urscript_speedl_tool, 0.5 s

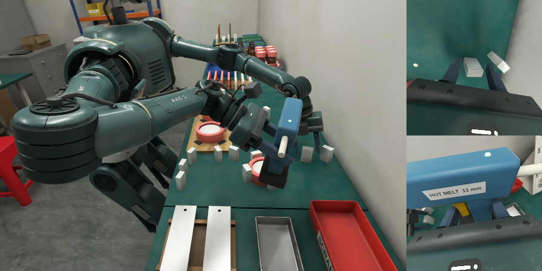R 155 305 411, 80 50 -33, -38 -1 -93, 58. L 302 471 635, 24 96 -11, 89 -26 -36, 52. Base. Camera 513, -4 52 85, 100 8 0

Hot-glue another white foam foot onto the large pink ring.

speedl(in_tool([0.000, 0.000, 0.000, 0.00, 0.00, 0.00]), a=5) # right
rq_move(126) # right
speedl(in_tool([0.001, 0.000, 0.019, 0.00, 0.00, 0.00]), a=5) # left
rq_move(134) # left
set_base([0.000, 0.000, 0.000])
